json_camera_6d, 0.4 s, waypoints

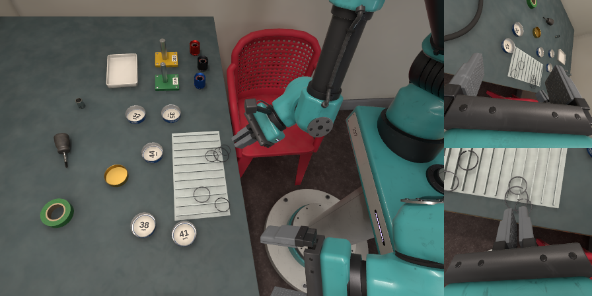R 47 -17 683, -77 50 40, -39 -86 33, 7. L 81 180 401, -87 4 49, -13 -98 -15, 94. Camera 631, 8 -49 -87
{"right": {"position": [0.047, -0.017, 0.683], "rotation": [-0.510, -0.101, -0.854, -0.391, -0.858, 0.334], "gripper": 0.007}, "left": {"position": [0.081, 0.180, 0.401], "rotation": [-0.472, 0.191, -0.861, -0.129, -0.981, -0.147], "gripper": 0.094}}

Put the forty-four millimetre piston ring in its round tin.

{"right": {"position": [0.010, 0.021, 0.670], "rotation": [-0.496, -0.065, -0.866, -0.406, -0.864, 0.298], "gripper": 0.009}, "left": {"position": [0.081, 0.180, 0.401], "rotation": [-0.472, 0.191, -0.861, -0.128, -0.981, -0.147], "gripper": 0.094}}
